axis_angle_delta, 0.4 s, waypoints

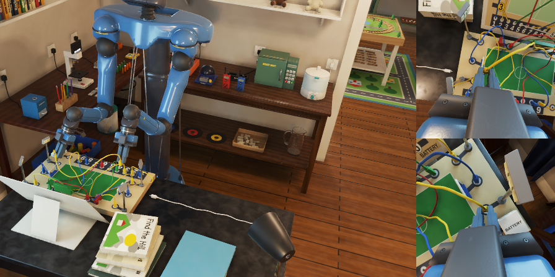R 554 -261 82, 49 -20 -85, -38 -92 0, 12. L 605 115 190, 53 0 -85, -1 -100 0, 12. Base. Camera 1938 822 1306, -81 -19 -55, -28 96 8

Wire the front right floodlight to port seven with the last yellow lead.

right position: 0.0 0.0 -0.3; gripper: 0.0
left position: -0.1 0.0 0.0; gripper: 0.0
base: 0.0 0.0 0.0
